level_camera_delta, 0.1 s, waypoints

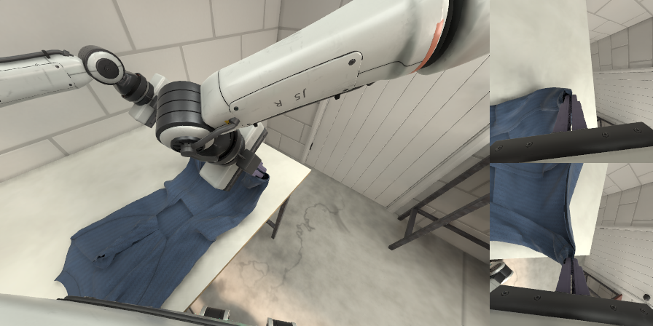R 36 308 273, 39 82 43, 55 -58 60, 4. L -186 311 476, 39 82 42, 56 -57 60, 4. Base. Head 8 46. Camera 502, 0 72 70, 100 0 0

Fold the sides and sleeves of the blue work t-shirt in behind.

R541544543502501499502 L541544543502500498502 E504499
